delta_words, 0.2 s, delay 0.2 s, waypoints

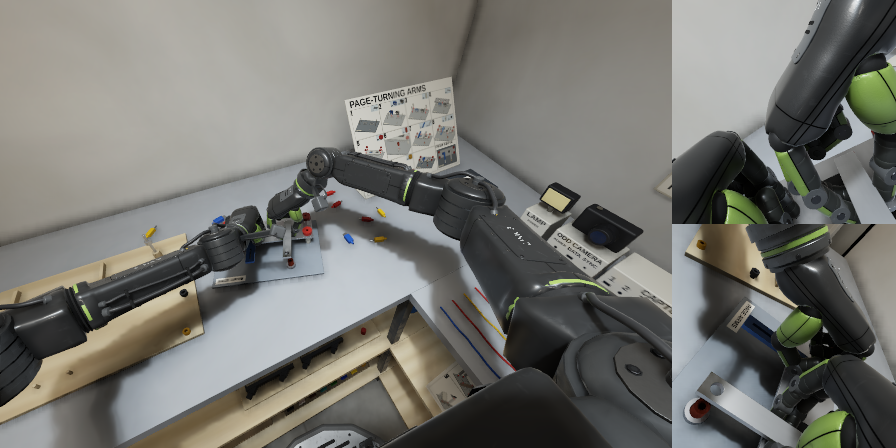R -125 519 472, 0 100 0, -99 0 -10, 10, tips 15 34 124, 24 60 125, 7 59 125, -10 41 58, -21 40 53. L -192 522 479, 12 92 38, 22 34 -91, 0, tips 21 -44 81, 17 -47 124, 6 -43 74, -10 -40 67, -22 -39 60. Base. Head -23 46. Camera 575, 0 72 70, 100 0 0

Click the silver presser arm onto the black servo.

R left 1 up 12 away 1 tipaway 0 close 10t503529486i497484494m499485493r500501499l500501498 L down 18 near 1 tipnear 1t501499500i499498501m500500500r500500500l500500500 B500500500
